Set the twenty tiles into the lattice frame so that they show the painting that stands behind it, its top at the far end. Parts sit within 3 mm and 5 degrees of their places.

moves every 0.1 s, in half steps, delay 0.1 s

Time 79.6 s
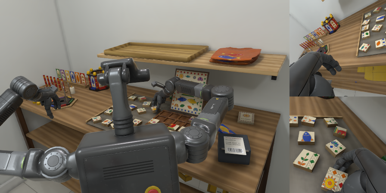C524 R504658553465593492477500597044t516516624i524574626m506575625r490543556l478542551e578612473 L387614477501598518496518402054t515488624i524419625m506419625r490460566l479461559e341610392

R502508498t500507499i499496499m500497499
Rt501501500i500499500m500499500
Rt501499500i500501500m500501500
Rt501499500i500502500m500502500
Rt500498500i500502500m500503500
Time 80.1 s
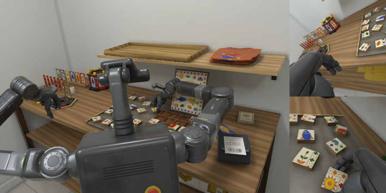C524 R504660553465593492478500597046t516514624i524576626m506576625r490543556l478542551e578613473 L386614477501598518496518402054t515488624i524419625m506419625r490460566l479461559e341610392

Rt500498500i500503500m500503500
Rt500495500i500506500m500507500r500499502l500499501
Rt499497500m500507500r500498506l501498505
Rt499499500m500507501r500499504l500498504
Rm500505501r500497504l501499506
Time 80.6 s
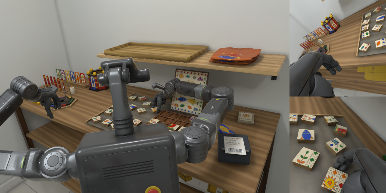C524 R504660553465593492478500597057t515510624i524582626m506582625r490541560l478540553e578613473 L386614477501598518496518402054t515488624i524419625m506419625r490460566l479461559e341610392

Rr500498504l500499504
Rl501499504
Rl500500502
Rm500502500r500500502
Rm500501500r500501501
Rr500501501
Rr500501501
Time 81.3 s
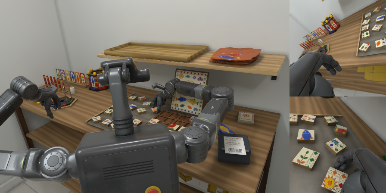C524 R504660553465593492478500597057t515511624i524582626m506584625r490540565l478539559e578613473 L386614477501598518496518402054t515488624i524419625m506419625r490460566l479461559e341610392

Rm501500500
hold
R502498500
R502500500m500499501
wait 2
R502500498
Rm499499500
hold
R502500498500502500500
hold
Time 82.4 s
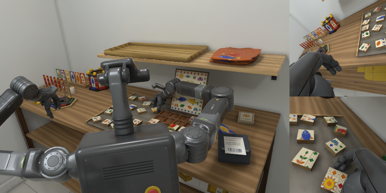C524 R504660553465593492478500597057t515511624i524582626m507583626r490540566l478539559e578613473 L386614477501598518496518402054t515488624i524419625m506419625r490460566l479461559e341610392

R501484496
R503462495
R513430480502500498500e512462486
R529414458505500493500t500501500i500499500m500499500e532456469
R551418428508498487500t500504500i500498500m500497499r500500499e559464445
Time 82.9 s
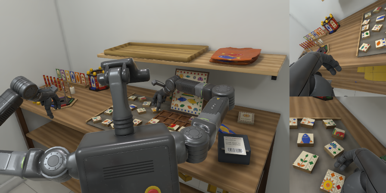C524 R505654552465594493478500598056t515511624i524582626m506583626r490540566l478539559e579609472 L386614478501598518496518402054t515488624i524419625m506419625r490460566l479461559e341610392

R568436406512498484500t500501500i500499500m500499500r499500500e575480429
R576448395514498482500r500500501e581488416
R578452390514498482500m500501500r500500501e574496409
R578450390514496482500e570504406
R578446390514496482500
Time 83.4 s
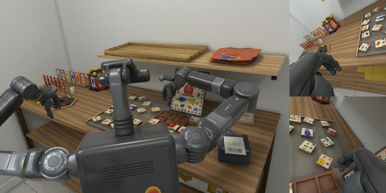C524 R521638530478598503477492597054t515513624i524581626m506581626r490540566l478539559e597604453 L387614477501598518496518402054t515488624i524419625m506419625r490460566l479461559e341610392

R578446392512496482500
R576446395512496484500
R568444404512494484500
R557440417510496486500
R535440449505496491500
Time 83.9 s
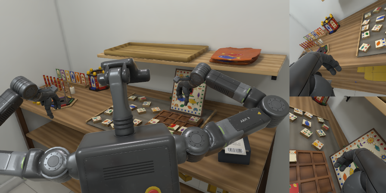C524 R541624505491599514472484595054t515512624i524581626m506582625r490540566l478539559e610610430 L387614477501598518496518402054t515488624i524419625m506419625r490460566l479461559e341610392

R513446480
R502464498
R498484500
hold
hold
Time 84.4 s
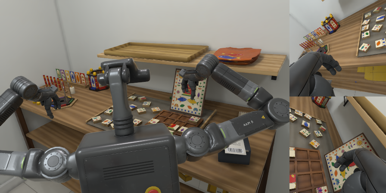C524 R545614499495599516470483594054t515512624i524581626m506582625r490540566l478539559e611610428 L386614477501598518496518402054t515488624i524419625m506419625r490460566l479461559e341610392

L514506510498504500500
L528518528496510501500
L552536551494516501500
L568548569494522501500
L582558584492526501500e520468586
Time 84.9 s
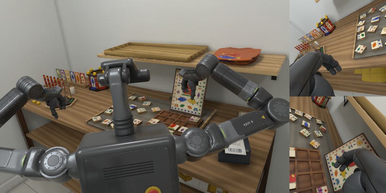C524 R545614498495599516470483594054t515512624i524581626m506582625r490540566l478539559e611610428 L392618483501599515490515402054t515488624i524419625m506419625r490460566l479461559e342607398

L587562589492526501500
L589562589492526503500
L591564588492528503500
L591564588492528503500e556492611
L589564591492528503500
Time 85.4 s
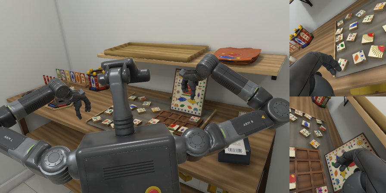C524 R545614499495599516470483594054t515512624i524581626m506582625r490540566l478539559e611610428 L413634504502600506468507406054t515488624i524419625m506419625r490460566l479461560e350601423

L584562585494526503500
L575562574494522503500
L551556549496516501500
L526544525500508500500
L507524507
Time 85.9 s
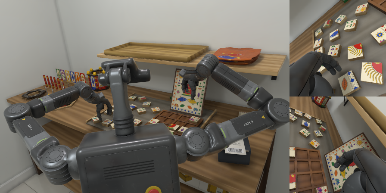C524 R545614499495599516470483594054t515512624i524581626m506582625r490540566l478539559e611610428 L433650524500600499449499414054t515488624i524419625m506419625r490460566l479461560e365604447

L500508500502500500500
hold
hold
hold
hold
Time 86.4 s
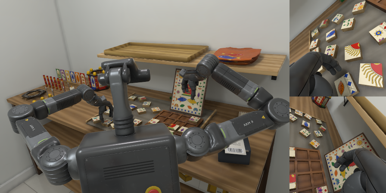C524 R545614499495599516470483594054t515512624i524581626m506582625r490540566l478539559e611610428 L434654525500600500448500415054t515488624i524419625m506419625r490460566l479461560e366606448

hold
L496496499
hold
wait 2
L497510496e497496496
L495522495502498500500e495504497
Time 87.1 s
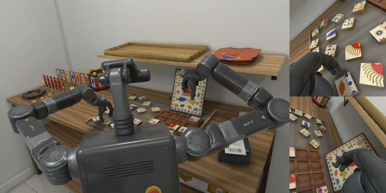C524 R545614499495599516470483594054t515512624i524581626m506582625r490540566l478539559e611610428 L434653525500600500448500415054t515488624i524419625m506419625r490460566l479461560e366606448

L495526495e496510499
L497522496t500497500i500503500m500503500e498512500
L500516498t500495500i500505500m500505500
L500510498i500505500m500505500
Lt500495500i500505500m500505500
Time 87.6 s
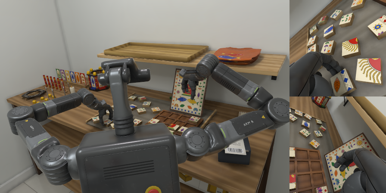C524 R545614499495599516470483594054t515512624i524581626m506582625r490540566l478539559e611610428 L433659525500600501449500414050t515486624i524421625m506421625r490460566l479461560e365608448

Lt500501500i500505500m500505500
Lt500498500i500501500m500501500
L498494498t501493499i499502500m500502499r500500499l500500499
L498478498t501487498i499503499m500503498r500500497l501500497
L503458495500502500500i499504499m500505498
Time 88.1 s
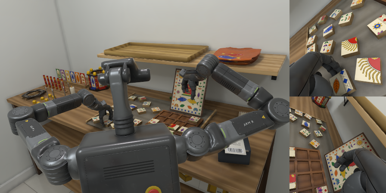C524 R545614499495599516470483594054t515512624i524581626m506582625r490540566l478539559e611610428 L433659525500600500449500414045t515484624i524424626m506424625r490460565l478461559e365608448

L527444478500516500500t501488499i500507499m500506499r500500497l501499497
L553444458500534500500m500507499r500500497l501499497
L580462438500552500500
L597482426500564498500i499506499m500506499r500500497l500500498e521500519
L606498419500570498500
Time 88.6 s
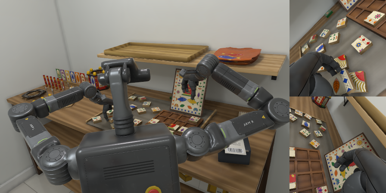C524 R545614499495599516470483594054t515512624i524581626m506582625r490540566l478539559e611610428 L445649516500600501428500430044t515484625i524425625m506425625r491460560l479460554e367605449

L608498419500570498500r499499497l500500498
L606498421500568498500
L608498419500570498500
L604500419500570498500r500499499l500499499e569514547
L604498421500568498500
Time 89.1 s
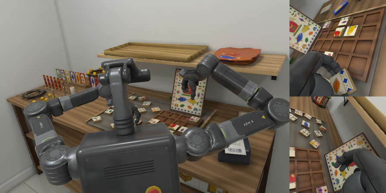C524 R545614499495599516470483594054t515512624i524581626m506582625r490540566l478539559e611610428 L473649496501600500401501485044t515484625i524425625m506425625r490459557l479460552e378608458

L604498421500568498500
L604498421500568498500r500499499l500499499
L601500424500566498500e608512536
L591502429500560500500e609512527
L567510446500544500500e587514518
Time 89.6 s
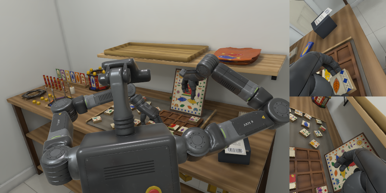C524 R545614499495599516470483594054t515512624i524581626m506582625r490540566l478539559e611610428 L499649477502600499409502542044t515484625i524425625m506425625r490458556l478458551e401612469

L542518466500528498500e556520510
L518514485500514498500
hold
hold
hold
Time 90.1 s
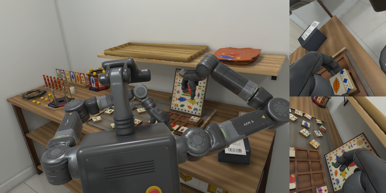C524 R545614499495599516470483594054t515512624i524581626m506582625r490540566l478539559e611610428 L507652471502600499419502558044t515484625i524425625m506425625r490458556l478458551e414614471

L498508500
L500518502t500488498r499499500
L500520500
L500514498t500491499i500504500m500504499r500499500
L498510498t500497500i500501500m500501500r501500500
L498506498t500501500i500499500m500499500
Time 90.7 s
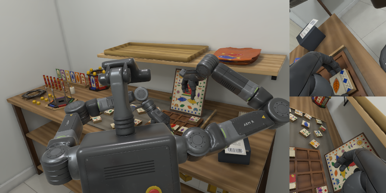C524 R545614499495599516470483594054t515512624i524581626m506582625r490540566l478539559e611610428 L507655471502600499419502558044t515484624i524425625m506425625r490457556l478458551e414617471

L498504498t500501500i500499500m500499500r500501500
Lt500502500i500498500m500498500
Lt500502500i500498500m500498500
L500494498t501504500i500496500m500496500
L498478498t501503500m500496500r500501502l500501501
